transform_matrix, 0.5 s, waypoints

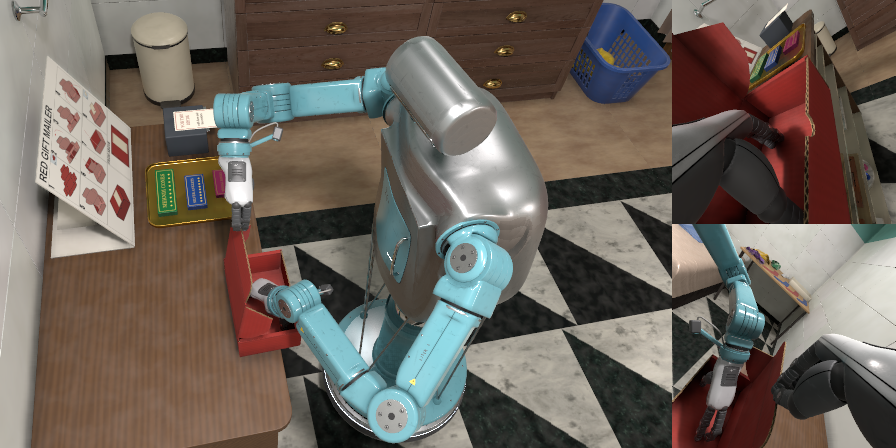R 470 5 266, 3 15 -99, 15 98 15, 0, tips 14 49 121, 19 54 125, 4 50 125. L 434 70 15, 2 -2 -100, -55 83 -3, 96, tips 16 9 122, 22 -106 124, 3 -109 125. Base. Camera 534 763 1234, -20 -59 -78, -97 22 8
right matrix: -0.988 0.148 0.034 0.470 0.151 0.977 0.148 0.005 -0.012 0.152 -0.988 0.266; gripper: 0.000; thumb: 0.014 0.049 0.121; index: 0.019 0.054 0.125; middle: 0.004 0.050 0.125
left matrix: -0.833 -0.552 0.020 0.434 -0.553 0.833 -0.018 0.070 -0.007 -0.027 -1.000 0.015; gripper: 0.096; thumb: 0.016 0.009 0.122; index: 0.022 -0.106 0.124; middle: 0.003 -0.109 0.125
base: 0.000 0.000 0.000

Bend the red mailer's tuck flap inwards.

right matrix: -0.989 0.149 0.017 0.456 0.150 0.979 0.136 0.004 0.004 0.137 -0.991 0.208; thumb: 0.019 0.076 0.105; index: 0.019 0.031 0.113; middle: 0.005 0.038 0.118
left matrix: -0.830 -0.558 0.003 0.434 -0.558 0.830 -0.012 0.071 0.004 -0.012 -1.000 0.004; thumb: 0.019 0.007 0.123; middle: 0.004 -0.109 0.125
base: 0.000 0.000 0.001
